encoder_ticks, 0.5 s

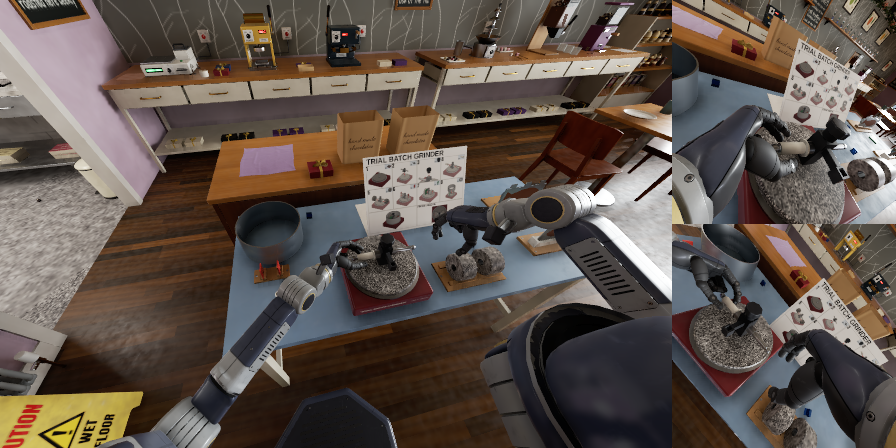R joints 100 73 -79 111 85 -69 -13, 399 -380 236, 0 0 -100, 94 34 0, 50, tips 15 14 124, 24 79 125, 6 79 125, -10 40 66, -22 39 59. L joints 11 18 -58 87 18 -26 70, 471 -172 135, 2 -90 -44, -100 -2 0, 35, tips 15 -22 125, 24 -72 125, 6 -72 126, -10 -41 61, -21 -39 56. Torso joints 631. Base. Camera 110 -19 692, 67 -14 -73, -21 -98 0
3182,2879,1144,3308,3014,1261,1905,50,15,14,124,24,79,125,6,79,125,-10,40,66,-22,39,59,2171,2249,1388,3033,2255,1749,2848,35,15,-22,125,24,-72,125,6,-72,126,-10,-41,61,-21,-39,56,631,0,0,2048

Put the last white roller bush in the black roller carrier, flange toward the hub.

3180,2879,1143,3316,3009,1262,1916,50,15,14,125,24,79,125,6,80,125,-10,41,66,-21,39,60,2209,2243,1377,3074,2283,1714,2816,35,15,-22,125,24,-72,125,6,-71,126,-10,-41,66,-21,-39,60,631,0,0,2048
